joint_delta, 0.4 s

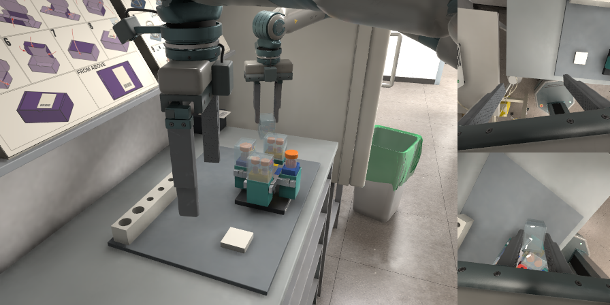R joints 118 55 -121 105 -78 79 -59, 582 -374 1096, 1 -1 -100, -97 -23 0, 43. L joints 122 33 -112 90 -64 87 -129, 635 204 1231, 0 0 -100, 0 -100 0, 128. Torso joints 787. Base. Camera 523 620 1484, 15 -88 -45, -99 -16 -2

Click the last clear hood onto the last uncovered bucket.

R545449519543552544675490 L499500500500500499500500 B500500500
